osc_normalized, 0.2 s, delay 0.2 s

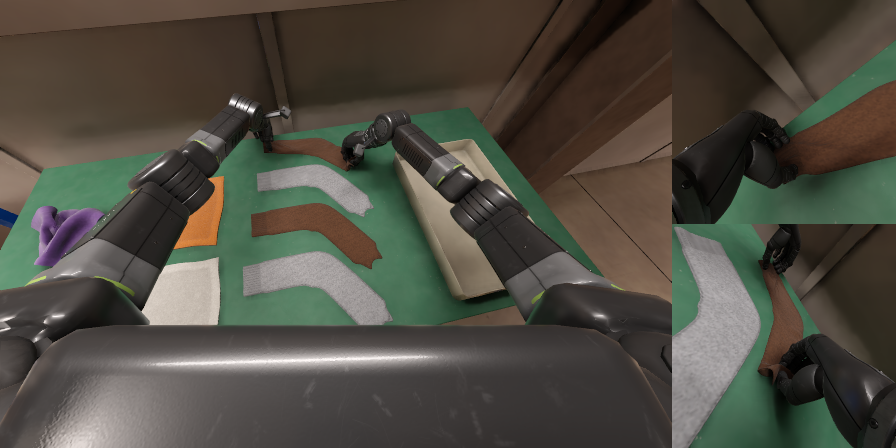R 622 -57 833, 1 0 -100, 70 71 1, 2, tips 17 47 117, 21 62 123, 4 66 123, -12 69 122, -27 71 109. L 715 240 835, 0 0 -100, -99 -16 0, 34, tips 15 -21 125, 21 -69 125, 4 -70 125, -12 -70 122, -28 -72 109. Base. Head 0 60. Camera 66 0 1406, 48 0 -88, 0 -100 0

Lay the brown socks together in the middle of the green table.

[0.000, 0.000, 0.000, 0.000, 0.000, 0.000, 0.95, 0.001, 0.038, -0.010, 0.000, -0.031, 0.001, 0.000, -0.024, -0.003, 0.000, -0.013, 0.000, -0.001, -0.014, 0.000, 0.000, 0.000, 0.000, 0.000, 0.000, 0.000, 1.00, 0.007, -0.073, -0.031, 0.000, 0.050, -0.014, 0.000, 0.038, -0.009, 0.000, 0.012, 0.000, -0.001, 0.019, 0.000, 0.000, 0.000, 0.000, 0.000, 0.000]
